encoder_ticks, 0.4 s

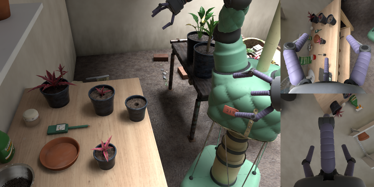R joints 125 -35 24 131 76 75 50, 80 -530 314, 70 -47 -53, 60 80 8, 102. L joints -2 17 17 87 42 73 43, 505 17 354, -13 -86 -50, -88 33 -34, 102. Torso joints 283. Camera 1054 93 741, -63 -47 -61, -59 81 -1
3475,1655,2317,3541,2908,2900,2622,102,2031,2236,2241,3043,2526,2877,2543,102,283

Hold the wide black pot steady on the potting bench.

3438,1665,2326,3528,2921,2883,2584,62,2014,2227,2248,3057,2530,2855,2553,62,283
